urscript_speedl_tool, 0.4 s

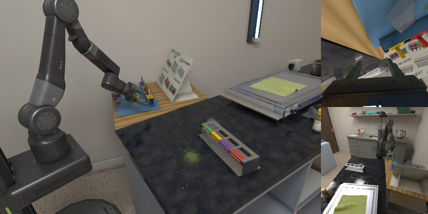R -130 469 1050, 72 63 31, -10 -34 93, 74. Base. Camera 1366, -4 45 89, 100 8 0

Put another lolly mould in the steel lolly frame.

speedl(in_tool([0.057, 0.051, -0.025, -0.21, 0.15, -0.67]), a=5)
rq_move(83)
set_base([0.000, 0.000, 0.000])
